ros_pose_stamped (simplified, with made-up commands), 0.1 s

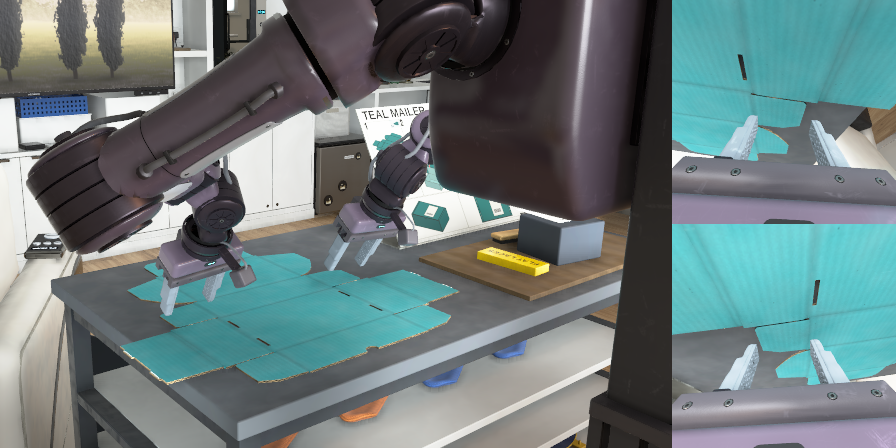R 562 -157 43, 53 6 -85, 1 100 7, 60. L 564 152 42, 53 -7 -85, 1 100 -8, 60. Base. Camera -388 679 462, 73 -62 -27, -64 -77 2
right_pose: {position: {x: 0.5624, y: -0.1575, z: 0.0427}, orientation: {x: 0.014, y: 0.961, z: 0.035, w: 0.274}}
right_gripper: {position: 0.0601}
left_pose: {position: {x: 0.5645, y: 0.1521, z: 0.0416}, orientation: {x: -0.007, y: 0.961, z: -0.039, w: 0.273}}
left_gripper: {position: 0.0602}
base: {forward: 0.0000, left: 0.0000, turn_left: 0.000}

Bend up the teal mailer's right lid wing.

right_pose: {position: {x: 0.5621, y: -0.1573, z: 0.0598}, orientation: {x: 0.014, y: 0.961, z: 0.035, w: 0.274}}
left_pose: {position: {x: 0.5656, y: 0.1520, z: 0.0587}, orientation: {x: -0.008, y: 0.961, z: -0.039, w: 0.273}}
